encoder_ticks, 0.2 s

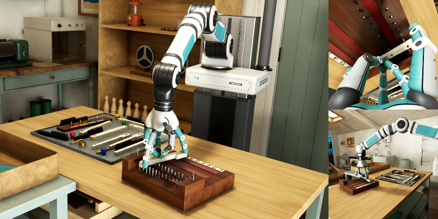R joints -8 62 56 -2 62 115, 756 86 886, -2 -4 -100, -28 -96 4, 2, tips 0 -8 144, 89 -29 145, 5 8 144, -6 8 144, -90 -29 145. Torso joints 703. Base. Camera 1815 628 1358, -86 -43 -26, -46 89 5
1960,2758,2689,2021,2758,3358,2,0,-8,144,89,-29,145,5,8,144,-6,8,144,-90,-29,145,703,0,0,2048

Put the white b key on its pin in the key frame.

1960,2763,2686,2021,2755,3358,9,0,14,126,89,-29,145,-7,-9,129,6,-9,129,-90,-30,145,703,0,0,2048
